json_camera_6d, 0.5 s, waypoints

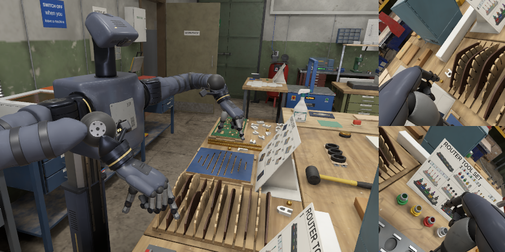R -86 194 604, -3 95 32, 99 7 -14, 72, tips 15 -12 123, 15 106 124, 6 43 74, -10 40 66, -21 39 60. L 170 32 1097, -2 95 32, -73 -24 64, 72, tips 15 12 123, 15 -106 124, 6 -43 74, -10 -40 66, -21 -39 60. Base. Camera 653, 2 -95 -32
{"right": {"position": [-0.086, 0.194, 0.604], "rotation": [0.156, -0.309, 0.938, 0.987, 0.073, -0.140], "gripper": 0.072, "thumb": [0.015, -0.012, 0.123], "index": [0.015, 0.106, 0.124], "middle": [0.006, 0.043, 0.074], "ring": [-0.010, 0.040, 0.066], "little": [-0.021, 0.039, 0.060]}, "left": {"position": [0.170, 0.032, 1.097], "rotation": [-0.687, 0.218, -0.694, -0.727, -0.237, 0.645], "gripper": 0.072, "thumb": [0.015, 0.012, 0.123], "index": [0.015, -0.106, 0.124], "middle": [0.006, -0.043, 0.074], "ring": [-0.010, -0.040, 0.066], "little": [-0.021, -0.039, 0.060]}, "base": [0.000, 0.000, 0.000]}

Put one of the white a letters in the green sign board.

{"right": {"position": [-0.088, 0.195, 0.602], "rotation": [0.156, -0.311, 0.937, 0.987, 0.072, -0.141], "gripper": 0.072, "thumb": [0.015, -0.012, 0.123], "index": [0.016, 0.106, 0.124], "middle": [0.006, 0.043, 0.075], "ring": [-0.010, 0.040, 0.066], "little": [-0.021, 0.039, 0.060]}, "left": {"position": [0.170, 0.033, 1.095], "rotation": [-0.687, 0.220, -0.693, -0.726, -0.239, 0.644], "gripper": 0.072, "thumb": [0.015, 0.012, 0.123], "index": [0.016, -0.106, 0.124], "middle": [0.006, -0.043, 0.075], "ring": [-0.010, -0.040, 0.066], "little": [-0.021, -0.039, 0.060]}, "base": [0.000, 0.000, -0.127]}
